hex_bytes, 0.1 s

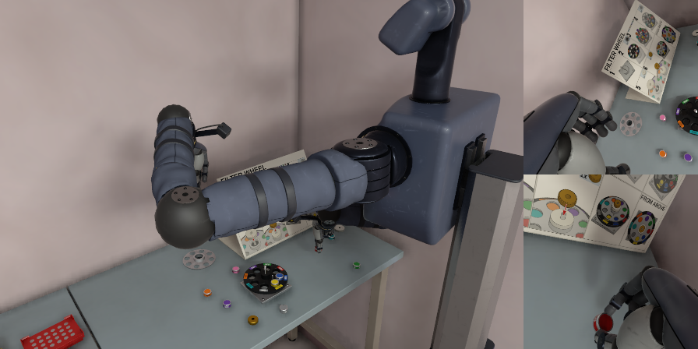R 172 826 1179, 1 100 0, -1 0 100, 10, tips 15 28 124, 15 62 126, 7 44 65, -10 41 58, -21 41 52. L -169 460 943, 0 100 0, -7 0 -100, 42, tips 15 -18 125, 21 -75 125, 4 -75 125, -12 -76 122, -27 -78 109. Camera 891, -1 42 91, 100 3 0

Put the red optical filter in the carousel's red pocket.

9107BC7EE7FF7FC5B6FFF8008008008008008008008008008008008008008008008008008008008008008FC800800800800800800800800800800800800800800800
